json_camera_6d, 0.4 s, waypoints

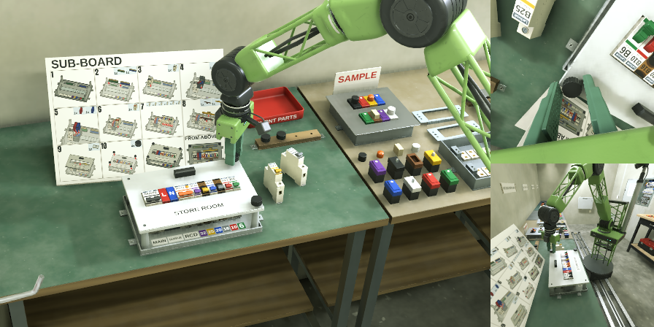R -28 -10 1782, -5 79 61, -38 55 -74, 31. Base. Camera 1165, 5 -79 -61
{"arm": {"position": [-0.028, -0.010, 1.782], "rotation": [0.922, 0.269, -0.277, -0.383, 0.551, -0.742], "gripper": 0.031}, "base": [0.000, 0.000, 0.000]}

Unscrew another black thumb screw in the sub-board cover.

{"arm": {"position": [-0.028, -0.010, 1.782], "rotation": [0.998, 0.005, 0.070, 0.052, 0.614, -0.787], "gripper": 0.010}, "base": [0.000, 0.000, 0.000]}
